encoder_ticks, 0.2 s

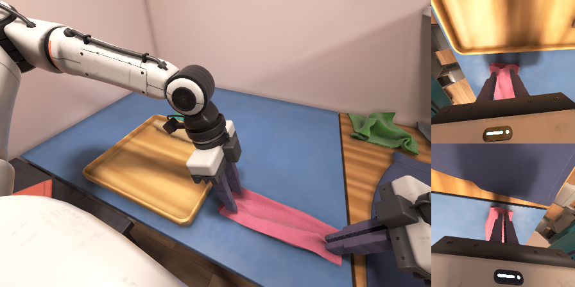R joints 101 47 -98 121 104 -68 -26, 370 -85 21, -4 34 -94, -99 -12 -1, 6. L joints 120 54 -117 131 105 -59 -7, 352 127 32, 6 -32 -95, 98 22 -1, 39. Torso joints 201. Base. Head 32 42. Camera 141 44 397, 63 39 -67, 53 -85 0
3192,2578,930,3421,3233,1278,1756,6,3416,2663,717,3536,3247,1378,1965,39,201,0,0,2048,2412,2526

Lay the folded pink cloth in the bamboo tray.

3192,2578,930,3421,3232,1278,1756,5,3428,2666,711,3556,3218,1386,2077,39,201,0,0,2048,2414,2526
